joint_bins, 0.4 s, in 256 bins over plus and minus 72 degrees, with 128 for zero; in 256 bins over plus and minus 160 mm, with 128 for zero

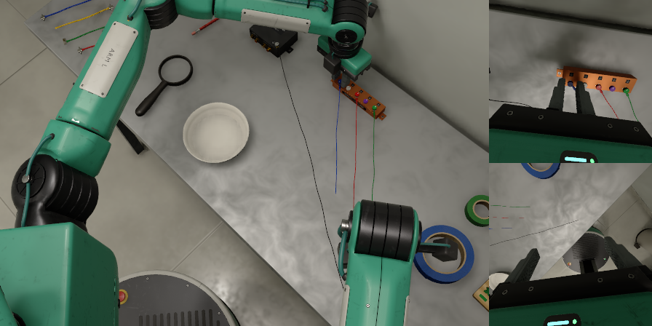R joints 107 6 -87 79 -74 98 -106, 573 79 226, 0 0 -100, 0 -100 0, 110. L joints 107 64 -116 81 99 -81 51, 619 537 41, 0 0 -100, 60 -80 0, 18. Torso joints 549. Camera 455 -78 1062, -6 39 -92, 99 -8 -10

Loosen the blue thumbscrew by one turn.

128 128 128 128 128 128 128 255 124 129 134 127 127 126 37 42 129
